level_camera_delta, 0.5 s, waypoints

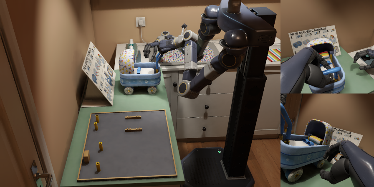R 36 836 1810, -26 72 -64, -73 -58 -36, 30, tips 15 24 124, 24 69 125, 7 69 125, -10 40 66, -22 39 60. L 113 709 1618, -18 81 56, 98 22 1, 3, tips 15 -33 124, 16 -57 126, 7 -45 63, -11 -43 56, -22 -42 51. Base. Camera 973, -2 53 85, 100 3 0

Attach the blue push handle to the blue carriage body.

R500500500500500500501t500499500i499500501m500500500r500500500l500499499 L500509499501501499504t500503500i500497500m500500500r501500500l500500500 B500500500
